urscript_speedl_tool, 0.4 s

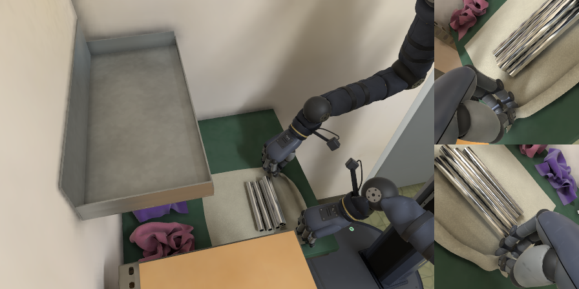R 176 804 572, -1 100 0, -89 -1 -46, 0, tips 15 47 121, 23 55 125, 3 55 124, -12 52 121, -28 54 109. L 241 803 380, 0 100 -1, 100 0 6, 0, tips 18 -50 120, 24 -58 125, 4 -53 123, -12 -52 122, -28 -55 110. Camera 818, 0 76 64, 100 1 0

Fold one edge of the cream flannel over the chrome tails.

speedl(in_tool([-0.002, 0.000, -0.021, 0.00, 0.00, 0.00]), a=5) # right
rq_move(255) # right
set_thumb([0.000, 0.000, 0.000]) # right
set_index([0.000, 0.000, 0.000]) # right
set_middle([0.000, 0.000, 0.000]) # right
set_ring([0.000, 0.000, 0.000]) # right
set_little([0.000, 0.000, 0.000]) # right
speedl(in_tool([-0.002, -0.009, -0.025, 0.00, 0.00, 0.00]), a=5) # left
rq_move(255) # left
set_thumb([-0.001, -0.006, -0.002]) # left
set_index([0.000, 0.004, 0.000]) # left
set_middle([0.000, 0.000, 0.000]) # left
set_ring([0.000, 0.004, 0.000]) # left
set_little([0.000, 0.000, 0.000]) # left
